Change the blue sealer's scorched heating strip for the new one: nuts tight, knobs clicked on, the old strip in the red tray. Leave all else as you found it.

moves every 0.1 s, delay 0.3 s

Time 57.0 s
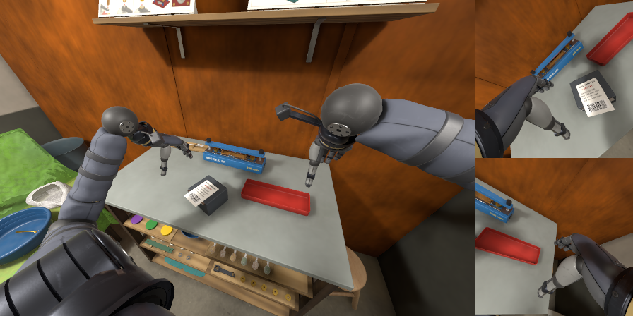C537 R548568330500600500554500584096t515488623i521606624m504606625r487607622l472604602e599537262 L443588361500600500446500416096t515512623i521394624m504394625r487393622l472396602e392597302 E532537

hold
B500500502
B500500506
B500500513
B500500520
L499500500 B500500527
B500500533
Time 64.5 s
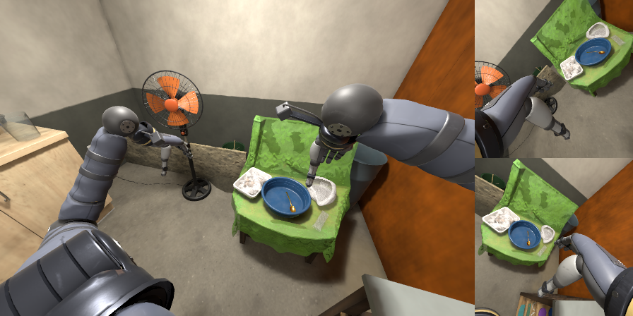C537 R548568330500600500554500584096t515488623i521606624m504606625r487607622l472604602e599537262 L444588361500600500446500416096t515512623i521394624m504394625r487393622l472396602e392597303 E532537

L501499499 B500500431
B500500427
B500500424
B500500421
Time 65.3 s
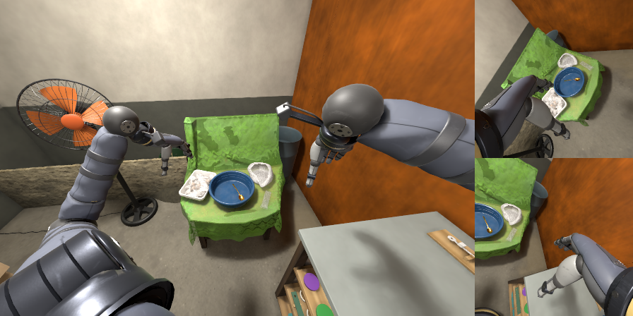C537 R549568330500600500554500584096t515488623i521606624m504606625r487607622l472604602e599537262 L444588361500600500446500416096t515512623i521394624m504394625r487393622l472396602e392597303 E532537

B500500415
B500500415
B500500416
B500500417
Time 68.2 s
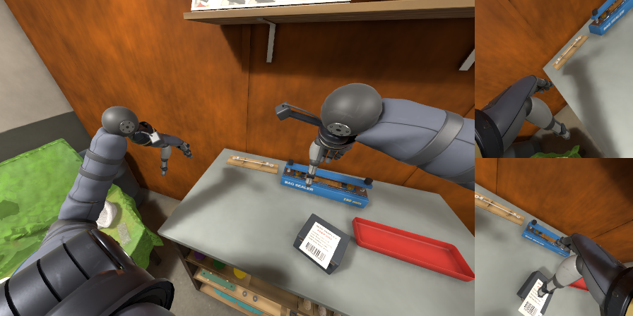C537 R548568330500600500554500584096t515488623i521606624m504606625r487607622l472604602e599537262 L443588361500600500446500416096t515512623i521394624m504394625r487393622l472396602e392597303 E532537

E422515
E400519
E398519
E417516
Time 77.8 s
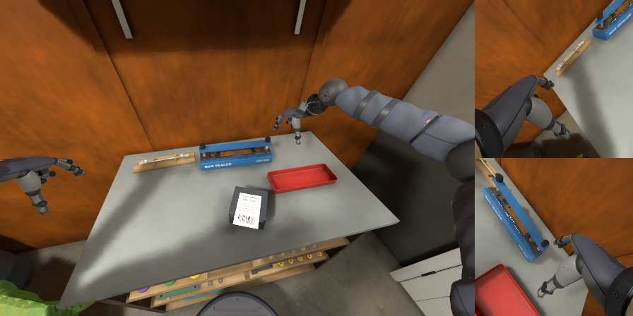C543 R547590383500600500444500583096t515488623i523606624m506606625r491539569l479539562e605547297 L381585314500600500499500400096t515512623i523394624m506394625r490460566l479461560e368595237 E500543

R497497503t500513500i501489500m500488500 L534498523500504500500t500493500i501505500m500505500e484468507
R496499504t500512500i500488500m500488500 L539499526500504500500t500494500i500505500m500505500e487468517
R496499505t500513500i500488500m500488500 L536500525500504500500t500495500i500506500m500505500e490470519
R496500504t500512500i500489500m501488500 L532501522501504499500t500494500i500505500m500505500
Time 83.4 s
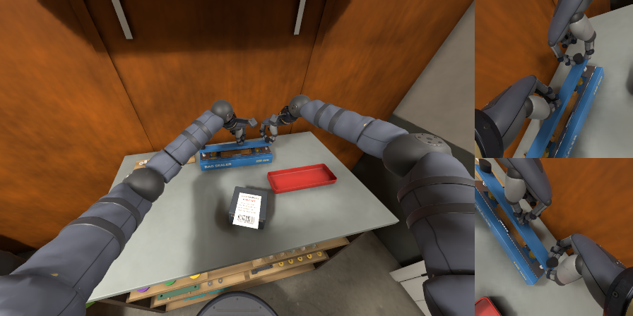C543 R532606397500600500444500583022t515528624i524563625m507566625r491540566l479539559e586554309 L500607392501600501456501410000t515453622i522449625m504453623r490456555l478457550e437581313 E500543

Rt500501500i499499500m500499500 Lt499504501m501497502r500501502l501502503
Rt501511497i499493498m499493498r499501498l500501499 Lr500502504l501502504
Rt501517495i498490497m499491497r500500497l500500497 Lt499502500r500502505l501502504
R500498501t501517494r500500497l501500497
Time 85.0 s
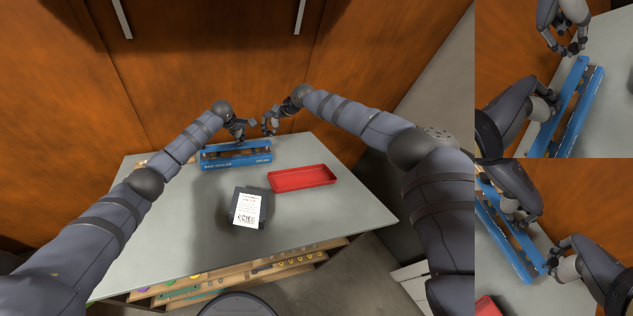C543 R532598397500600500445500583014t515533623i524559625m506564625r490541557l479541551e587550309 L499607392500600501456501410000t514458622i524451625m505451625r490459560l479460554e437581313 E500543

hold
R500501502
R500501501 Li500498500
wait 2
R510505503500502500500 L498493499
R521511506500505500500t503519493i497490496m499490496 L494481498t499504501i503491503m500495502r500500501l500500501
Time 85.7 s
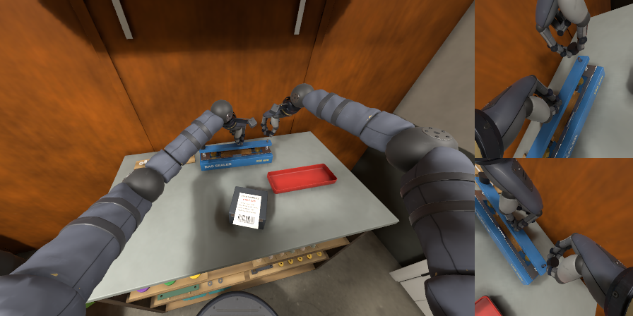C543 R532598397500600500445500583014t515533623i524559625m506564625r490543556l478541551e586550309 L499607392500600501456501410000t514458622i524452625m505451624r490459560l479460554e437581313 E500543

R530520509500508500500t503517494i497491497 L482471498500498500500t499514502i503484503m500485502r500501503l500500502
R533526509500509500500t503515495m500492497 L469469495500496500500t500521501i502478502m501478500r500501505e475490501
R534531509500509500500t502514495i499492497e507511497 L458474493500495500500t500518501i501480500m501481500r500501505l500500502e466493498
R532533509500509500500m500493497 L452480491499495500500t501510500i499485499m501489499r500500502
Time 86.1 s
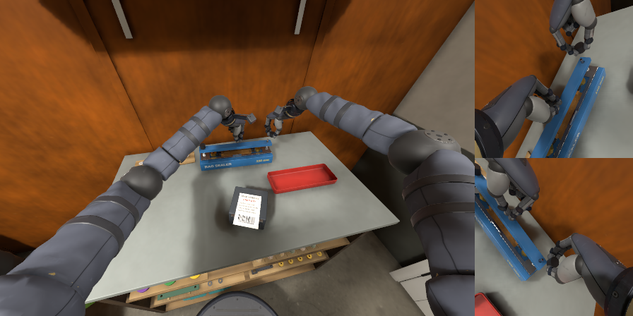C543 R540603399500600500451500587014t515533623i523560625m505564625r490543556l478541551e588552308 L496600391500600500457500410003t513463623i525446627m505445626r490459561l479460555e434579313 E500543

R529535509501508500500t501513496 L449488491499494500500i498494498r500500501l500500502
R526538507501507500500 L450494492500493500500
R519536505500505499500t501512496 L455503492500494500500m500501500
R511530503500503499500i498493498m501494498 L461510493499496500500t500500501m500501500l500501501
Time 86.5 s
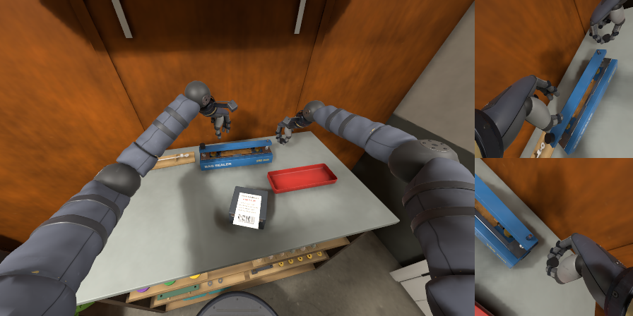C543 R554617403500600500462500593015t516533623i524560625m506564625r490543556l478541551e590558307 L476591388500600501465501406040t514480623i525425627m506426626r490460565l478460558e419577311 E500543

R504522501500502500500 L475515496499497500500t501499501i500501500m501501500
R501514500t501509497i499495498m500496498 L489516498
R500507500t500503499i500498499m499498499 L498510499
Rt500499500i500501500m499500500 Ll501500500
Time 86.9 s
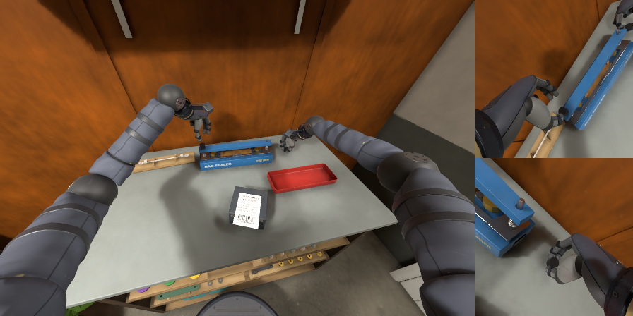C543 R560630404500600499468501595015t515532623i523560625m506564625r490543556l478541551e589566307 L460594385500600500472500404039t514481624i524426626m506427626r490460566l478461559e408581306 E500543

R500500500t500498500i500502500m500502500
Rt500497500i500503500m500504500
Rt500497500i500504500m500504500
Rt500492500i500512500m500507500r500498504l500500503
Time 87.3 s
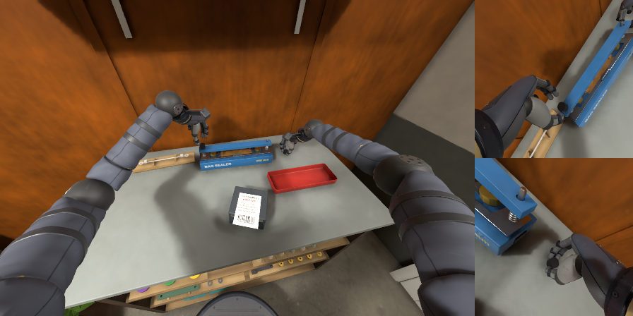C543 R560632404500600500468500595019t515530624i524561625m506565625r490543556l478541551e588567307 L459597385500600500472500404038t515480624i524427626m507427626r490460566l479461559e407582305 E500543

Rt500492501i500514501r500499504l500499503
Ri500513501r500498507l501498506
Ri500508500
Rm501500501r500500503l500500503
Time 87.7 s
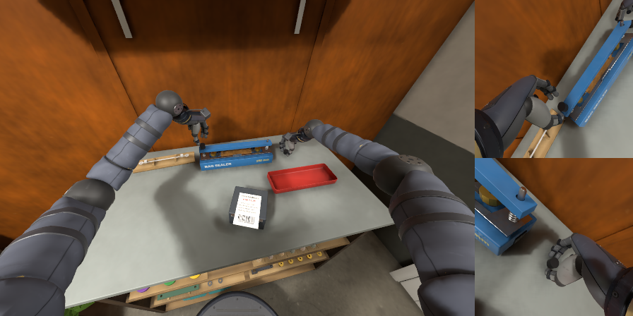C543 R560632404500600500468500595034t515523624i524571625m506572625r490542559l478541553e588567307 L459597385500600500472500404038t515480624i524427626m507427626r490460566l479461559e407582305 E500543

Rr500500502l500500502
Ri500496500r500500502
Rt500506499i500498500m500498499
Rt501514497i499494500m500494498r500500498l500500499
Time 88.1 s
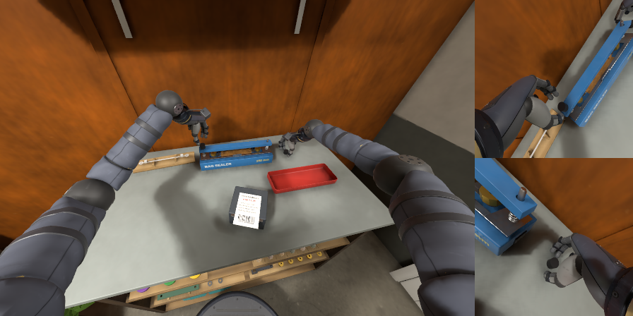C543 R560631404500600500468500595041t515520624i524579625m506573625r490541564l478540558e588567307 L459597385500600500472500404038t515480624i524427626m507427626r490460566l479461559e407582305 E500543

Rt501519495i499492499m499491497r500500497l501500497
Rt500494501i500497500m500503501r500500501l500500501
R500500499t499487503l500500502
Rt499485503i501502501m500506502
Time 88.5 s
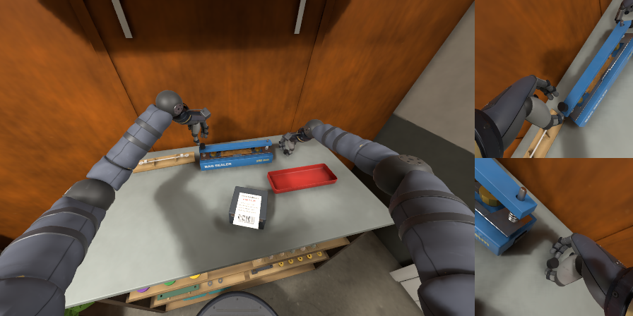C543 R560632404500600500468500595023t516533622i523573625m506568623r490541563l479539557e588567307 L459597385500600500472500404038t515480624i524427626m507427626r490460566l479461559e407582305 E500543

Rt500494501m500502501
Rt500497500
hold
Rt500500499
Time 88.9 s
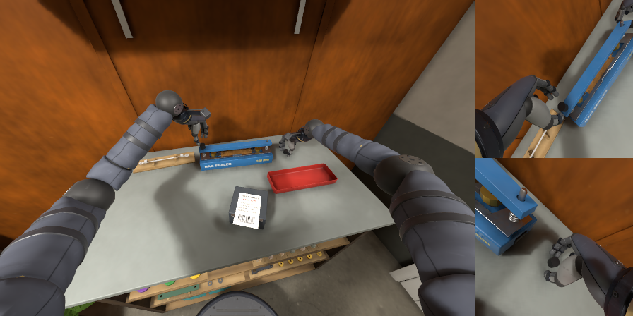C543 R560631404500600500468500595039t515519625i524573625m506573625r490541566l478539559e588566307 L459597385500600500472500404038t515480624i524427626m507427626r490460566l479461559e407582305 E500543

R500494500t500501500
R500481500
R497469499t500505500i500495500m500494500e507481499
R492463498500498500500t500505500e505477500
R482462496500496500500t500505500i500494500m500494500
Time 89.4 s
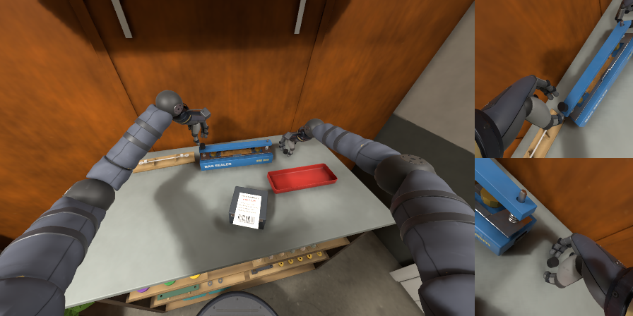C543 R560628404500600499468500595039t515519624i524573626m506574626r490541566l478539559e589565306 L459597385500600500472500404038t515480624i524427626m507427626r490460566l479461559e407582305 E500543

R469464494500494500500t500505500i500494500m500494500
R459468492500493500500t500504500i500494500m500494500
R454472490500492500500t500505500i500494500m500494500
R451476489500491500500t500505500i500494500m500494500
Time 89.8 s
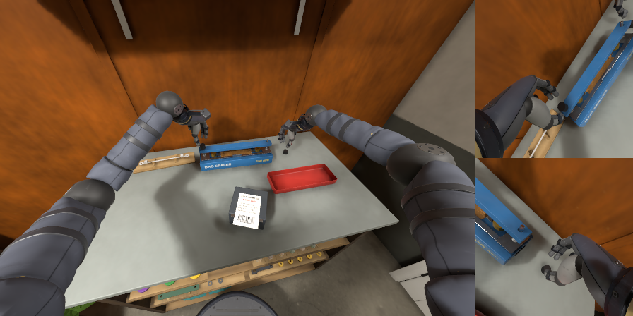C543 R552613403500600500463500593026t515525625i524566626m506566626r490541566l478539559e590556307 L459597385500600500472500404038t515480624i524427626m507427626r490460566l479461559e407583305 E500543

R450480489500490500500t500505500i500494500m500494500e482488508
R449484490500490500500t500505500i500494500m500494500e479489508
R448486490500491500500t500505500i500494500m500494500e476493509
R447488489500491500500t500505500i500494500m500494500e474493508
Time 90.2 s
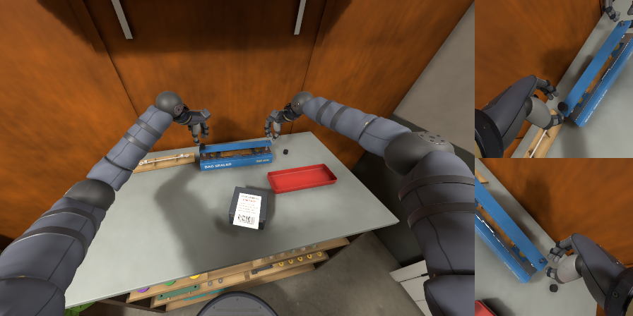C543 R531602398500600500451500587012t515531625i524558626m506558626r490541566l478539559e585551310 L459597385500600500472500404038t515480624i524427626m507427626r490460566l479461559e407583305 E500543

R447491488500490500500t500505500m500496499
R449497489500490500500t500505500
R453503490500491501500t500505499
R465509492500494501500i499498499m500498499
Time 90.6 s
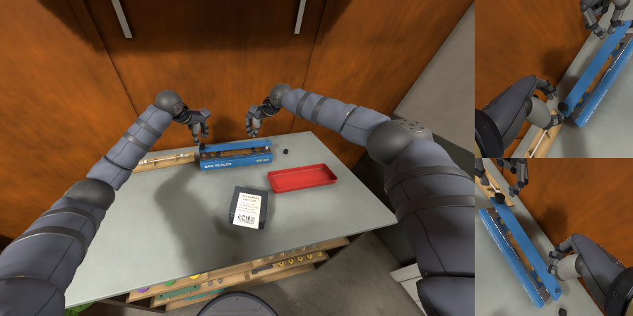C543 R508596394501600500439500579000t515537625i524552626m506551626r490541566l478539559e573547313 L459596385500600500472500404038t515480624i524427626m507427626r490460566l479461559e407582305 E500543

R480511496500496500500t501510496i498494497m500495497r500500498l501500499
R492510499t501510496r500500497l501500497
R497506499t500503499i500498499m500499499
R499503499m499499500r500500497l500500497 L500500500
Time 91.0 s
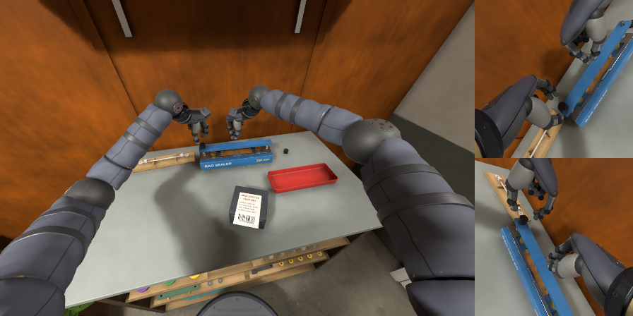C543 R493599391501600500431500573000t515541624i524550625m506550625r490541565l479539559e564550315 L459596385500600500472500404038t515480624i524427626m507427626r490460566l479461559e407582305 E500543

Rr500500497
Rr500501498l500501498
R500500500l500501499
hold
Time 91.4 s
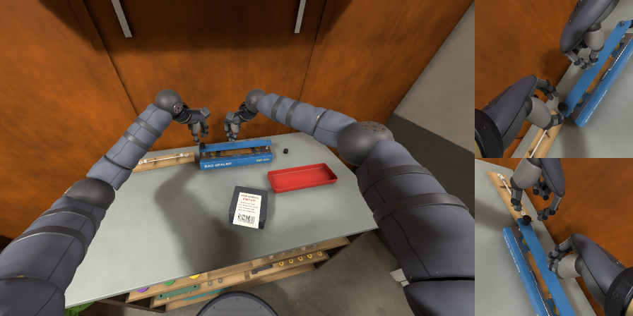C543 R492601391500600500431500572000t515541624i524550625m506550625r490541561l479539555e563551315 L459596385500600500472500404038t515480624i524427626m507427626r490460566l479461559e407582305 E500543

hold
R500508500 L500511500
R500516499e500506501 L500521500
R501517499e501505500 L500522500
R501511500 L500516500
R500507500 L501509500
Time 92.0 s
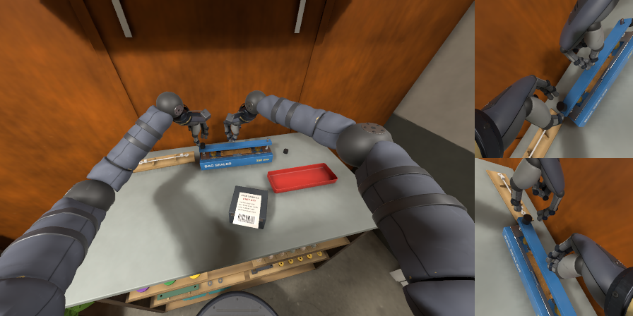C543 R492605391500600500431500572000t515541624i524550625m506550625r490541560l479540554e563553316 L459601385500600500472500404038t515480624i524427626m507427626r490460566l479461559e407584304 E500543

R500507500t502516494i497492497m500493496l500500501
Rt504529486i495486494m499486492l501500500 L500501501
Rt505535480i494483491m498484489r499501498l500500498 Lt500496500i500506500m500505500
Lt500495500i500507500m500506500
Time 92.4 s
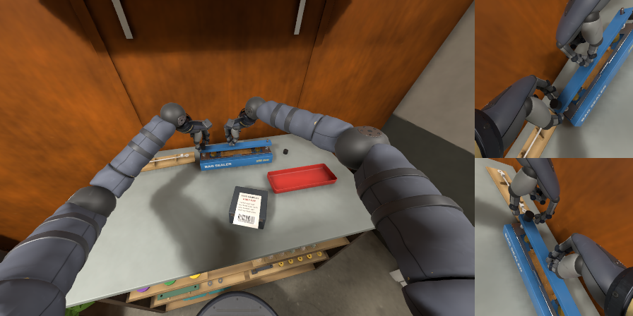C543 R492606391500600501431500572000t515542624i524549625m506549625r490541560l478540555e563554316 L459606385500600500472500404038t515480624i524427626m507427626r490460566l479461559e407587303 E500543

Rt505531481i494485492r500501497l500501498 Lt500495500i500507500m500506500
Rl500501498 Lt500496500i500507500m500506500
Rm498486491r500501498 Lt500496500i500507500m500506500
Lt500496500i499503499m500501499
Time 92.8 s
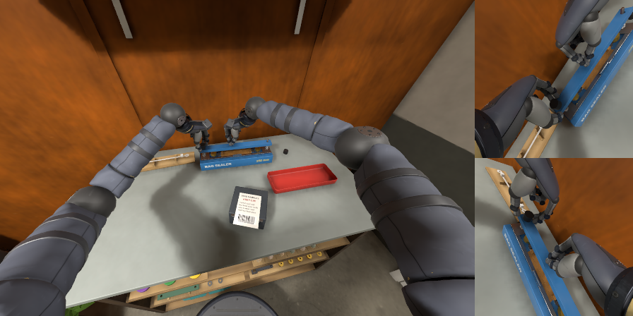C543 R492606391500600501431499572000t515547622i524548624m506547624r490542558l478541553e563554316 L459606385500600500472500404027t515476624i524434626m507432626r490460566l479461559e406587303 E500543

Ri495484491 Lt500495500i499501499
Lt500495500
Rt504523487i496487493m498489493r500501498l500501498 Lt500496500
Rt502515492i498491496m498493496
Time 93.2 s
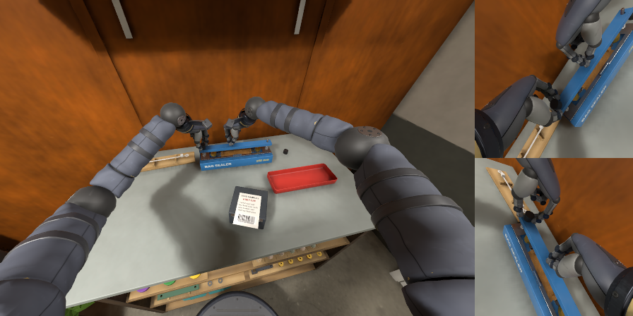C543 R492606391500600501431499572000t515547622i523548625m506547624r490543556l478541551e563554316 L459606385500600500472500404020t515471624i524437626m507434626r490460566l479461559e406587303 E500543

Rt500507496i500495499m498497499r500501498l500501498 L500500501t501487496i499509498m499507498r500500499l500500499
Rt499498499i501500500m500502501r499501498l500501498 Lt503473489i498516494m499514494r500500497l500500497
Rt499495501i500502501m502504502r499500500l500500501 L500499501t504464481i497520491m499519491
Ri501503501r500499503l501498503 L500493501i497519492r500500497l501500497
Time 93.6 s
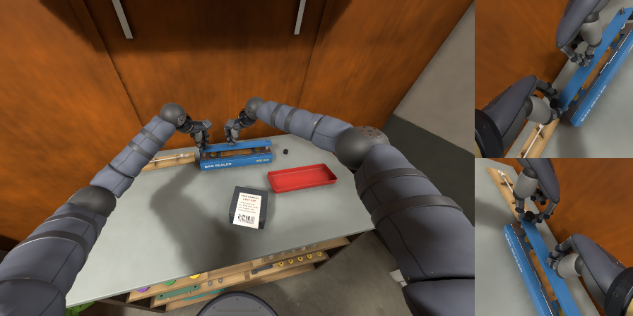C543 R492606391500600501431499572000t514547621i524548625m503547623r490544555l478543549e563553316 L459606385500600500472500404017t515468624i524437626m506434625r490460566l479461559e406587303 E500543

Rt499499500r500498504l501498504 L500487501t504465482r500500497
Rr500498504l501498504 L500482501r500500497l501499498
Rr500499503 L500487500t504469485i495517494m499517493r500500497l500500498
Rt499499500l501500502 L500489501t504476490i496513496m499513495r500500497l500500498
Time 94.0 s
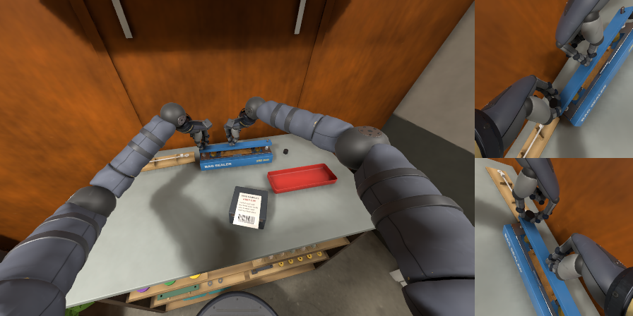C543 R492606391500600501431499572000t514542622i524548625m505549625r490543557l478541551e563553316 L459603385500600500472501404012t515465623i526439625m506435624r490460562l479461555e407586303 E500543

L500489501l500500498
Lr500499498l500499498
L500499501
hold
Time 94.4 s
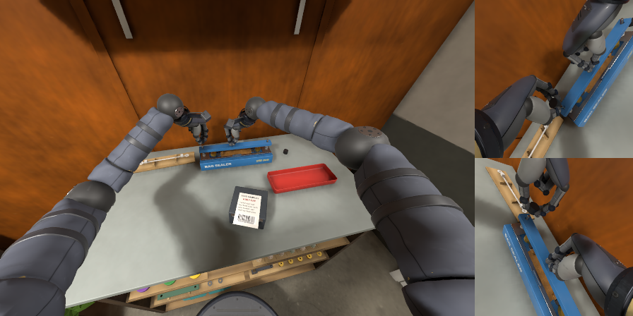C543 R492606391500600501431499572000t514541622i524548625m505549625r490542560l479540554e563554316 L459598385500600500472500404013t515465623i525439625m506435625r491460558l479460553e407583305 E500543

Li496515494r499499499l500499499
hold
hold
Lr500498499
L500501502
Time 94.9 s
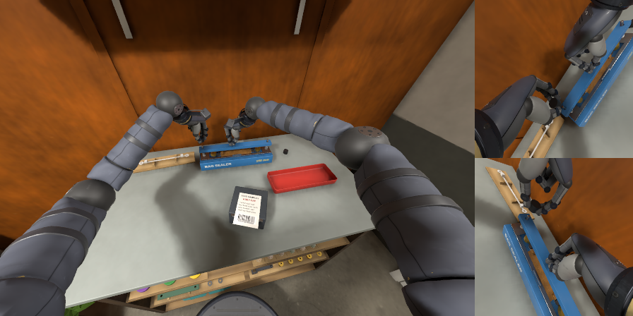C543 R492606391500600501431499572000t514541622i524548625m505549625r490542560l479541554e563554316 L459597385500600500472500404013t515465623i524439625m506435625r490459557l478459551e407583305 E500543

Rt499500500i500502501
hold
hold
R502496500t499498500i501504501m499503501r500499501l501500501 L507504491500501500500t503479492i497513495m500512495
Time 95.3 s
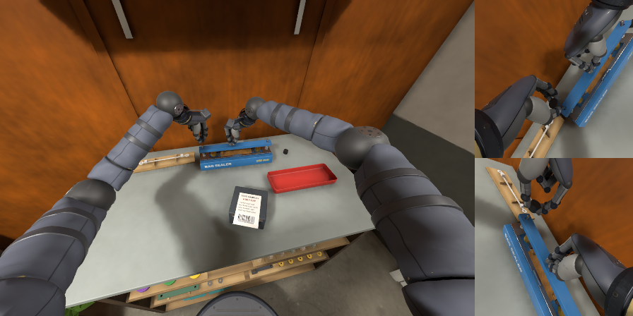C543 R492606391500600501431499572000t514541622i524548625m505550625r490542560l479541554e563554316 L459597386500600500472500404013t515465623i524439625m505435625r490457556l478458551e407583305 E500543

R506486500499502499500t499488501i502514502m500513502r500499503l501499502 L514507480500503500500t503481493i498512496m501510496
R515476503500507500500t499478502i502524502m499522502r500498504l500499504 L520513470500504500500t503483494i498511496
R526474504500511500500t500478501i502523500m501523500l500499504 L524517463500504500500m500509497
R535478505500514500500i499515499r500500502e523482495 L526522461500504500500t502484495i498510497m500508497e495517488
R539485506500516500500t501494500r500500502e525485493 L525524462500505500500t502482494i498511497m500509497
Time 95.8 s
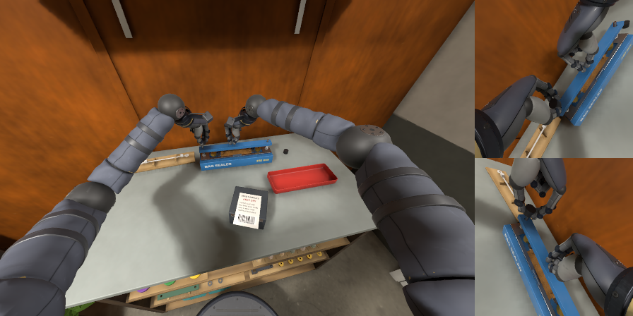C543 R494603391500600500433501574008t513534623i525557627m504558626r490541562l479540556e566550315 L463599380500600500469500405014t515466624i524439625m506435625r490457556l478458551e406587302 E500543

R539491507500517500500e523489493 L524526464499505500500t502480493i498512496m500510496
R539496507500517500500r500500501e520490493 L524528464499505500500t503478492m499511496
R539500507500517500500t501501500 L523531466500505500500t502485495i498509497m500508497
R539503507500517500500i499500499m501499499 L520532469500504500500m500507497
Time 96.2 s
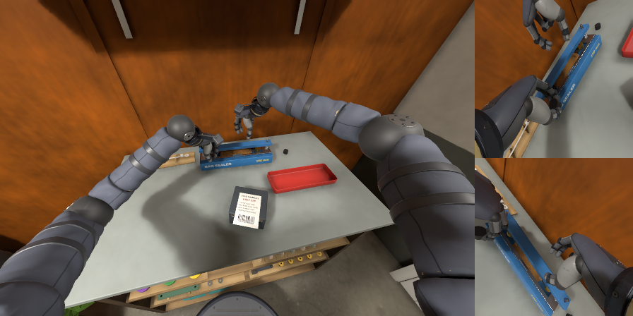C543 R509595393500600500451500587046t513516624i525576626m505577626r490540565l479539559e576544312 L473609363500600501463501407014t515467624i524439626m507435625r490457556l478458551e404595297 E500543

R535510506500516500500 L516532476499503500500
R529516505500513500500t501501501 L510531484499502500500
R518518503499508499500 L505524493
R508515501500504499500 L501515498t502489497i498506498m500505498
